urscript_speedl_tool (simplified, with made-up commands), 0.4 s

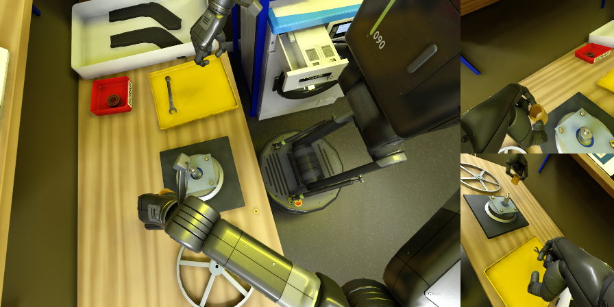R -84 520 468, 0 100 0, -79 0 -62, 13, tips 17 27 106, 18 67 108, 6 44 74, -10 40 66, -21 39 60. L -194 540 65, -4 95 29, 100 3 5, 17, tips 16 -23 107, 17 -66 108, 7 -45 62, -10 -43 56, -22 -42 51. Base. Camera 710, -5 95 31, 100 6 0

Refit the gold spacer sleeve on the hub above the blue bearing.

right: speedl(in_tool([-0.001, -0.001, 0.000, 0.00, 0.00, 0.00]), a=5)
right: rq_move(220)
right: set_thumb([0.000, 0.000, 0.000])
right: set_index([0.000, 0.000, 0.000])
right: set_middle([0.000, 0.000, 0.000])
right: set_ring([0.000, 0.000, 0.000])
right: set_little([0.000, 0.000, 0.000])
left: speedl(in_tool([0.136, 0.098, 0.045, 0.00, 0.00, 0.00]), a=5)
left: rq_move(249)
left: set_thumb([0.000, 0.000, 0.000])
left: set_index([0.000, 0.000, 0.000])
left: set_middle([0.000, 0.000, 0.000])
left: set_ring([0.000, 0.000, 0.000])
left: set_little([0.000, 0.000, 0.000])
set_base([0.000, 0.000, 0.000])
